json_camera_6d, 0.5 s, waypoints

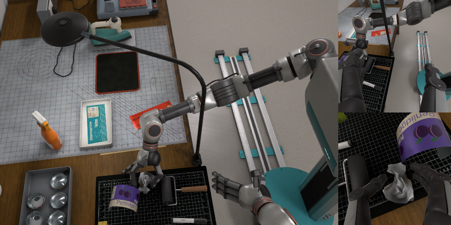R -89 278 1321, -11 95 29, -98 -15 15, 56, tips 0 -26 145, 23 41 146, 0 48 147, -23 104 128. L 216 204 1049, -25 -34 91, 97 -14 22, 126, tips 0 76 145, 23 -74 147, 0 -74 147, -23 -74 147. Camera 1281, -2 -56 -83
{"right": {"position": [-0.089, 0.278, 1.321], "rotation": [-0.186, 0.264, -0.947, -0.977, -0.153, 0.149], "gripper": 0.056, "thumb": [0.000, -0.026, 0.145], "index": [0.023, 0.041, 0.146], "middle": [0.000, 0.048, 0.147], "ring": [-0.023, 0.104, 0.128]}, "left": {"position": [0.216, 0.204, 1.049], "rotation": [-0.049, -0.932, -0.360, 0.966, -0.136, 0.220], "gripper": 0.126, "thumb": [0.000, 0.076, 0.145], "index": [0.023, -0.074, 0.147], "middle": [0.000, -0.074, 0.147], "ring": [-0.023, -0.074, 0.147]}}

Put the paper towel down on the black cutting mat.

{"right": {"position": [-0.090, 0.234, 1.272], "rotation": [-0.186, 0.264, -0.946, -0.977, -0.152, 0.149], "gripper": 0.057, "thumb": [0.000, -0.026, 0.145], "index": [0.023, 0.041, 0.146], "middle": [0.000, 0.048, 0.147], "ring": [-0.023, 0.104, 0.128]}, "left": {"position": [0.217, 0.204, 1.049], "rotation": [-0.048, -0.932, -0.360, 0.966, -0.136, 0.221], "gripper": 0.126, "thumb": [0.000, 0.076, 0.145], "index": [0.023, -0.074, 0.147], "middle": [0.000, -0.074, 0.147], "ring": [-0.023, -0.074, 0.147]}}
